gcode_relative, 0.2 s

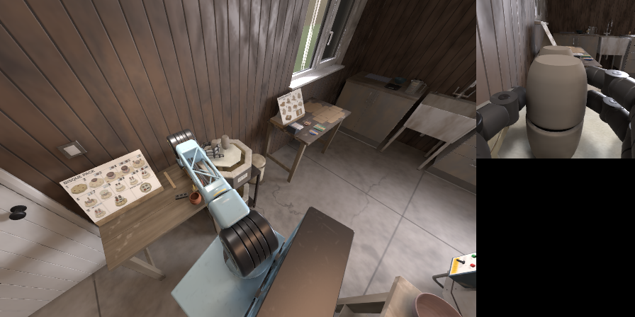R 735 -510 172, -21 -98 0, -98 21 -1, 63, tips 0 -44 176, 30 38 178, 0 43 178, -30 106 172. Base. Head -52 46. Camera -10 139 1031, 42 -55 -72, -79 -61 0

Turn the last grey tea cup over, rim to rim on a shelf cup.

G91 G1 X0.5 Y0.4 Z-1.3 A0.0 B0.0 C0.0 S48.4
